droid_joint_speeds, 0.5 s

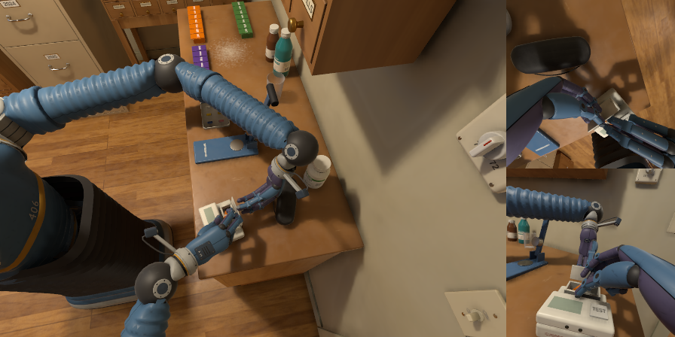R joints 77 63 -62 135 -145 46 -89, 654 -125 75, 34 65 -68, 90 1 44, 22, tips 15 22 145, 24 60 143, 6 58 141, -9 33 63. L joints 103 13 -85 68 123 -105 78, 713 -110 83, -89 -28 -35, -34 -10 94, 8, tips 14 -28 144, 23 -50 142, 6 -51 142, -10 -46 137. Torso joints 225. Camera 687 -345 765, 10 46 -88, 98 -18 1

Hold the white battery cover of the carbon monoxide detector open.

[0.11, 0.16, 0.05, -0.02, 0.30, -0.09, -0.15, 0.81, 0.000, 0.004, 0.001, -0.002, 0.000, 0.000, 0.000, -0.003, 0.002, 0.001, -0.001, 0.007, 0.00, 0.00, 0.00, 0.00, 0.00, 0.00, 0.00, 1.00, 0.000, 0.000, 0.000, 0.000, 0.000, 0.000, 0.000, 0.000, 0.000, 0.000, 0.000, 0.000, 0.000]
